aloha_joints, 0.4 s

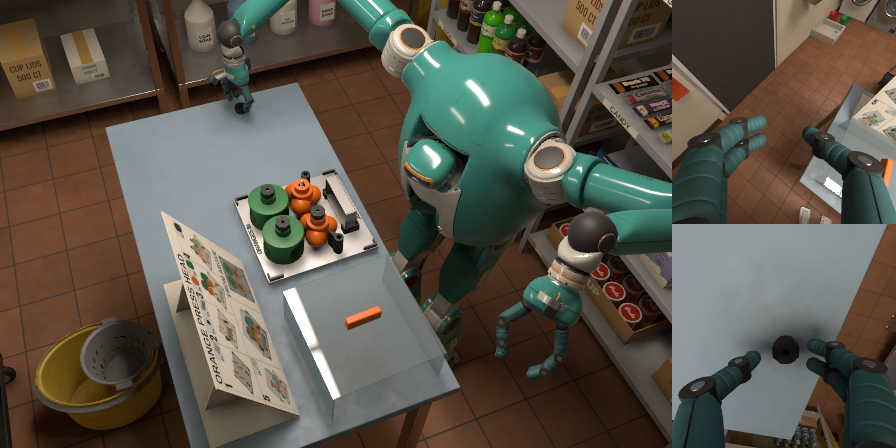R joints 96 111 -121 94 -72 60 -99, 293 -610 40, -1 0 -100, 4 -100 0, 50, tips 0 -34 145, 12 33 146, -12 33 146. L joints 76 119 -45 112 -86 71 -49, 425 503 379, 64 20 -74, 31 -95 1, 39, tips 0 29 146, 12 -27 147, -12 -27 147. Torso joints 486. Base. Camera 984 696 1376, -39 -47 -79, -80 60 3
[1.320, 2.081, -0.791, 1.953, -1.500, 1.242, -0.862, 0.31, 0.000, 0.029, 0.146, 0.012, -0.027, 0.147, -0.012, -0.027, 0.147, 1.683, 1.935, -2.117, 1.641, -1.265, 1.043, -1.736, 0.40, 0.000, -0.034, 0.145, 0.012, 0.033, 0.146, -0.012, 0.033, 0.146, 0.486, 0.000, 0.000, 0.000]

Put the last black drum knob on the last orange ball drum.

[1.320, 2.082, -0.791, 1.953, -1.500, 1.242, -0.863, 0.32, 0.000, 0.029, 0.146, 0.012, -0.028, 0.147, -0.012, -0.028, 0.147, 1.636, 1.899, -2.143, 1.626, -1.245, 0.967, -1.752, 0.40, 0.000, -0.034, 0.145, 0.012, 0.033, 0.146, -0.012, 0.033, 0.146, 0.486, 0.000, 0.000, 0.000]
